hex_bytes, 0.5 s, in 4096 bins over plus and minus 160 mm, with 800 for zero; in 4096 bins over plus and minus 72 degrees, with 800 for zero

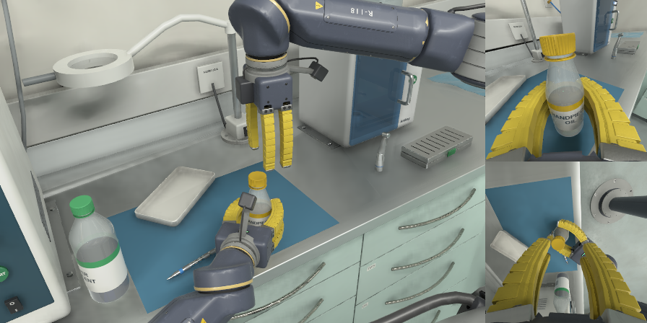R 21 374 616, -1 100 0, 29 0 -96, 56. L 4 518 650, 27 12 95, 96 0 -27, 35. Camera 581, -4 53 85, 100 7 0

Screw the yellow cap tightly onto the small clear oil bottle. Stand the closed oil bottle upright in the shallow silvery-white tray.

8AD9156F88018067FF80199B350987A447FF7B6C75
